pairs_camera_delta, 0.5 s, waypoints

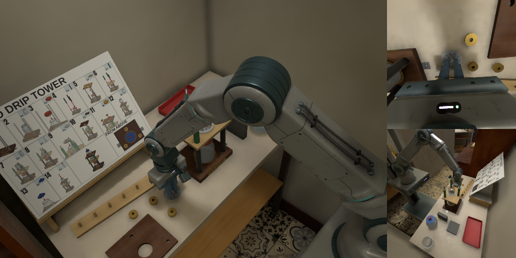R -68 187 970, 7 71 70, -68 55 -48, 11. Camera 844, -7 -71 -70

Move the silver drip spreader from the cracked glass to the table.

position x=+1 y=+7 z=+8 rotation rx=-0.4 ry=-0.1 rz=+0.1 grip=+19
